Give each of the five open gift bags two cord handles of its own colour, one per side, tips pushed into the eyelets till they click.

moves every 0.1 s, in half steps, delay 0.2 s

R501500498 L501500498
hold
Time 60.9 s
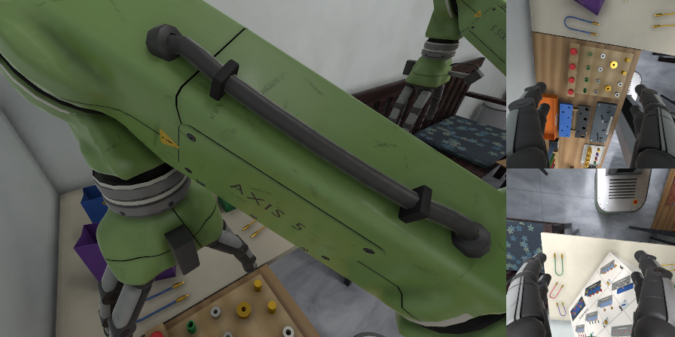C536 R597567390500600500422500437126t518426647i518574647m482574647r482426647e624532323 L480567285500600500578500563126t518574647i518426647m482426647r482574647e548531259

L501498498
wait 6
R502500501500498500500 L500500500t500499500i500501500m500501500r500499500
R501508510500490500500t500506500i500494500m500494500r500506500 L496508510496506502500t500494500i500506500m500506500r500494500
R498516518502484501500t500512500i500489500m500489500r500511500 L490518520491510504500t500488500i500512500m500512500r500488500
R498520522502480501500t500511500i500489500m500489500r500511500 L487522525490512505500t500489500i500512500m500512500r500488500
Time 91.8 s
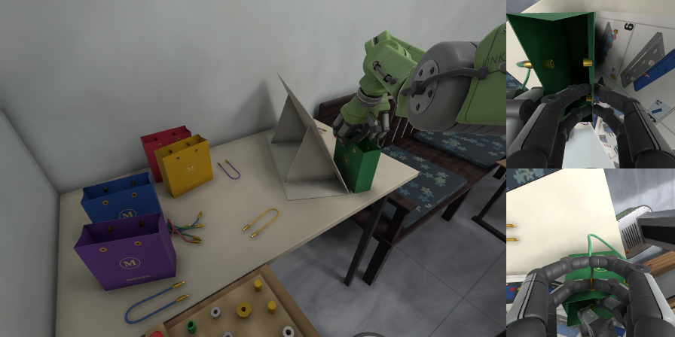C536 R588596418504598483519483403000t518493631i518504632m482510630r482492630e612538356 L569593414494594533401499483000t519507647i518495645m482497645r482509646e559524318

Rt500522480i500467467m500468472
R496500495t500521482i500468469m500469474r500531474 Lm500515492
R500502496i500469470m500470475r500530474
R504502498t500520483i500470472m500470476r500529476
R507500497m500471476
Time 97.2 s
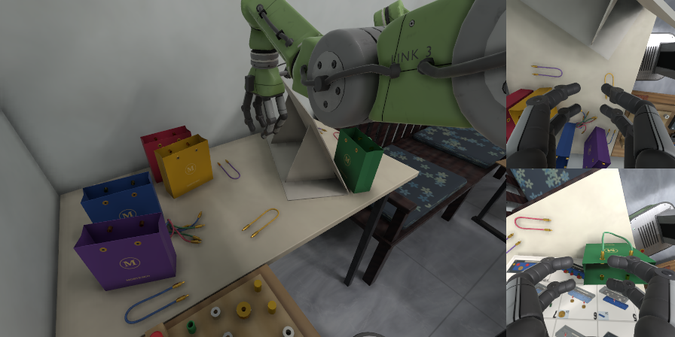C536 R584580424500600500520500402044t518470631i518530630m482530630r482470630e612535353 L505570389500600500561500421030t519523647i518477646m482477646r482523647e529520317

hold
B504496502
B513487507
B525475513
L502504508 B534466517
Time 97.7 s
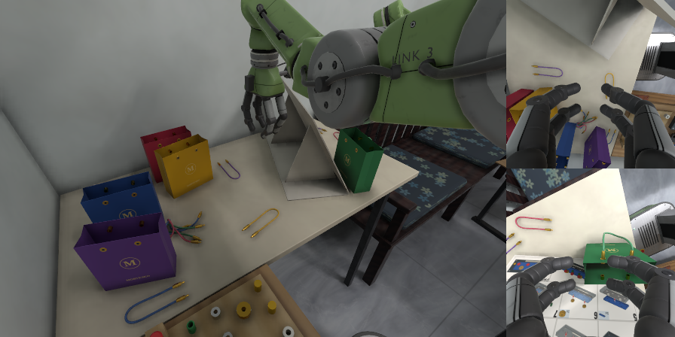C536 R584580425500600501520501402044t518470631i518530630m482530630r482470630e612535354 L505570390500600500561500421030t519523647i518477646m482477646r482523647e529520317

R503508514 B538462519
B537463519
B531469516
B521479511
B509491505
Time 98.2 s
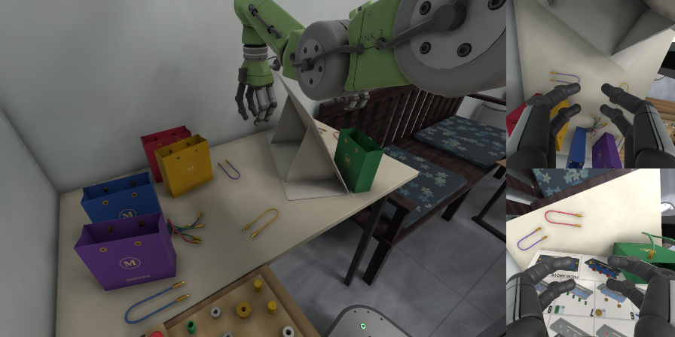C536 R576581451500600500527500404044t518470631i518530630m482530630r482470630e609535379 L500571411500600499566499425030t519523647i518477646m482477646r482523647e529520337

hold
hold
hold
hold
hold
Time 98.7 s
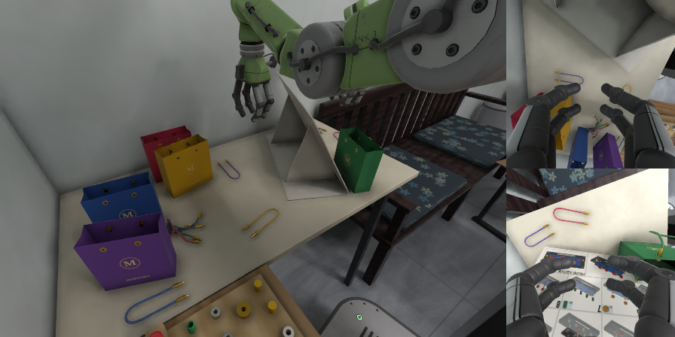C536 R574579452500600501528501404044t518470631i518530630m482530630r482470630e609535385 L499569411500600501567501426030t519523647i518477646m482477646r482523647e529520342

hold
hold
hold
hold
hold
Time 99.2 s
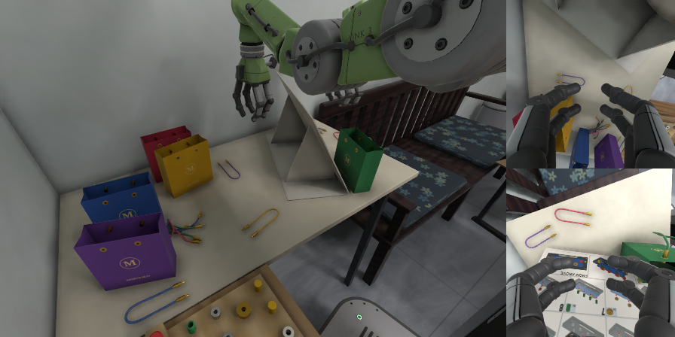C536 R575581455500600500528500404044t518470631i518530630m482530630r482470630e608535387 L499571414500600500567500426030t519523647i518477646m482477646r482523647e529520343

R500506500e497506505 L500504500e497502505
R501520503e497518505 L499518502e498514503
R500532500e498532503 L500532500e499530502
R499540497e499540502 L501542498e499542502
R500550496e500546500 L500552496e499548502
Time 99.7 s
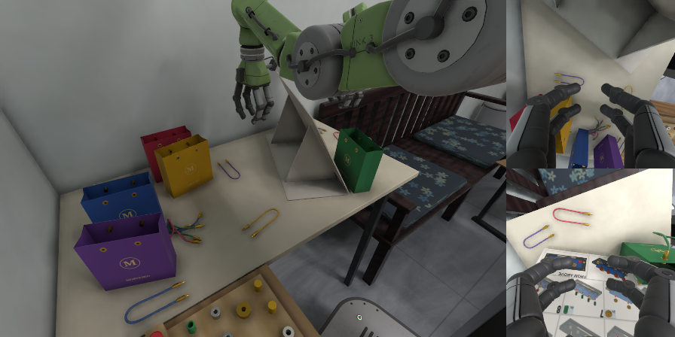C536 R575583455500600500528500404044t518470631i518530630m482530630r482470630e608537387 L499573413500600500567500426030t519523647i518477646m482477646r482523647e529521343

R500552496e499548502 L500552496e499548502
R500548496e499548502 L500548496e499546502
R499542497e498546503 L499542497e499544502
R501542498e498544503 L499542497e499544502
R501544498e498544503 L499544497e499544502
